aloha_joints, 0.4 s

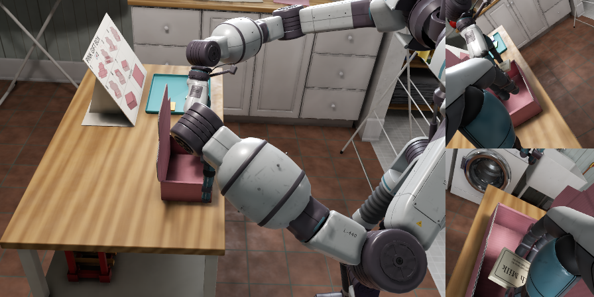R joints 69 42 -67 97 84 -60 -29, 667 -79 959, 0 0 -100, 26 96 0, 52, tips 21 22 153, 30 94 154, 6 95 154. L joints 54 42 -30 98 90 -94 -54, 632 223 1048, 0 0 -100, 5 100 0, 119, tips 21 14 152, 30 -129 154, 6 -130 155. Torso joints 549. Base. Camera 647 1052 1772, -4 -79 -61, -100 1 6
[0.936, 0.741, -0.532, 1.713, 1.564, -1.635, -0.947, 1.00, 0.021, 0.014, 0.152, 0.030, -0.129, 0.154, 0.006, -0.130, 0.155, 1.204, 0.741, -1.161, 1.700, 1.469, -1.051, -0.514, 0.43, 0.021, 0.022, 0.153, 0.030, 0.094, 0.154, 0.006, 0.095, 0.154, 0.549, 0.000, 0.000, 0.000]

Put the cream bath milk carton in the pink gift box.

[0.935, 0.741, -0.532, 1.713, 1.564, -1.634, -0.947, 1.00, 0.021, 0.014, 0.152, 0.030, -0.130, 0.153, 0.006, -0.131, 0.155, 1.226, 0.578, -1.192, 1.546, 1.547, -1.118, -0.752, 0.31, 0.022, 0.031, 0.152, 0.030, 0.088, 0.154, 0.006, 0.092, 0.153, 0.549, 0.000, 0.000, 0.000]
